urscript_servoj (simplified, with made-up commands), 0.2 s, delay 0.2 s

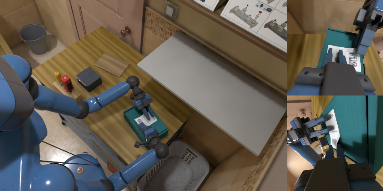R joints -4 13 94 59 -93 17, 516 4 96, 4 86 -50, -2 -50 -86, 14. L joints 0 22 84 51 -94 -74, 591 40 93, 11 -78 -62, -99 -12 -3, 20. Torso joints 675. Base. Camera 212 -401 1241, 31 43 -85, 87 -49 7
right: servoj([-0.0641, 0.2200, 1.6406, 1.0360, -1.6253, 0.3009])
right: rq_move(217)
left: servoj([-0.0051, 0.3906, 1.4655, 0.8906, -1.6346, -1.2919])
left: rq_move(200)
set_torso([0.675])
set_base([0.000, 0.000, 0.0000])

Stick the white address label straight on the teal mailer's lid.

right: servoj([0.0476, 0.2176, 1.6992, 1.0703, -1.7431, 0.2953])
right: rq_move(119)
left: servoj([-0.0109, 0.3783, 1.5187, 0.8800, -1.6625, -1.2534])
set_base([0.000, 0.000, -0.0002])
